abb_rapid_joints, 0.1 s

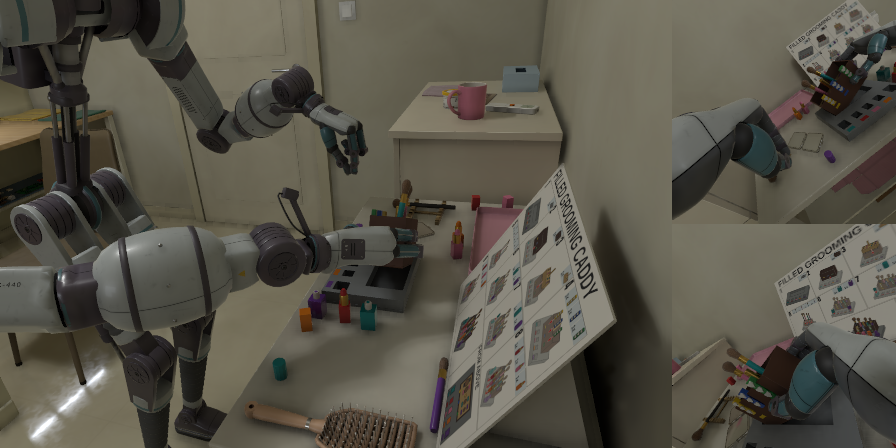R joints 40 42 -49 101 47 -13 68, 688 -28 109, 12 90 -42, 99 -9 8, 64, tips 22 16 153, 29 100 155, 6 100 154. L joints 8 36 -4 136 22 -68 20, 533 249 153, 22 -4 -97, -96 17 -23, 0, tips 21 -49 153, 25 -66 155, 9 -54 86. Torso joints 517. Base. Camera 864 -794 528, -31 84 -44, 95 31 -7
T_ROB_R: MoveAbsJ [40.5,41.5,-49.0,101.2,47.1,-12.7,67.7], vmax, fine, tool0;
T_ROB_R: g_MoveTo 63.9;
T_ROB_R: Set_thumb [21.5,15.9,153.3];
T_ROB_R: Set_index [28.9,100.2,154.6];
T_ROB_R: Set_middle [5.6,100.2,154.3];
T_ROB_L: MoveAbsJ [7.8,35.5,-3.8,136.3,21.8,-68.4,19.5], vmax, fine, tool0;
T_ROB_L: g_MoveTo 0.0;
T_ROB_L: Set_thumb [21.2,-48.6,152.8];
T_ROB_L: Set_index [24.9,-65.5,154.8];
T_ROB_L: Set_middle [8.9,-54.3,85.6];
Set_torso [516.7];
Set_base [0.0,0.0,0.0];

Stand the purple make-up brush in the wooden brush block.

T_ROB_R: MoveAbsJ [40.9,42.2,-50.3,100.4,48.2,-11.0,67.2], vmax, fine, tool0;
T_ROB_R: g_MoveTo 49.1;
T_ROB_R: Set_thumb [26.6,53.5,145.2];
T_ROB_R: Set_index [29.0,75.8,150.4];
T_ROB_R: Set_middle [5.7,88.6,151.4];
T_ROB_L: MoveAbsJ [7.8,35.5,-3.8,136.3,21.8,-68.3,19.5], vmax, fine, tool0;
T_ROB_L: Set_thumb [21.8,-51.4,152.1];
T_ROB_L: Set_index [25.8,-62.5,154.2];
T_ROB_L: Set_middle [8.9,-54.3,85.5];
Set_base [0.1,0.2,0.0];
